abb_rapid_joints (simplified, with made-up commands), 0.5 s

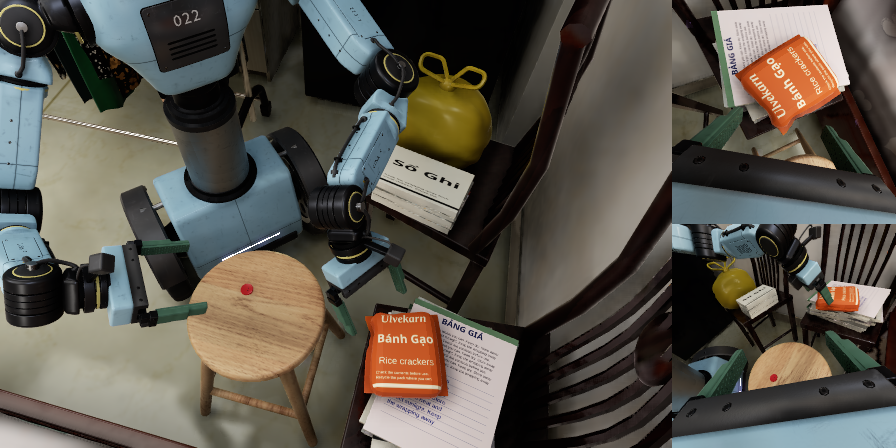R joints 24 33 -8 99 -83 84 -59, 461 -178 709, 13 90 -41, 99 -13 3, 110. L joints 65 13 -71 71 35 -78 66, 623 77 619, 52 8 -85, 18 -98 2, 110. Torso joints 20. Camera 874 -159 1387, -47 29 -83, 51 86 1
T_ROB_R: MoveAbsJ [24.5,32.7,-8.1,98.5,-83.5,83.8,-58.7], v10, fine, tool0;
T_ROB_R: g_MoveTo 110.0;
T_ROB_L: MoveAbsJ [65.4,12.8,-71.4,70.7,35.1,-78.5,65.9], v10, fine, tool0;
T_ROB_L: g_MoveTo 109.6;
Set_torso [19.9];

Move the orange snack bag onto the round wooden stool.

T_ROB_L: MoveAbsJ [64.7,11.0,-71.5,65.9,33.8,-76.6,66.7], v40, fine, tool0;
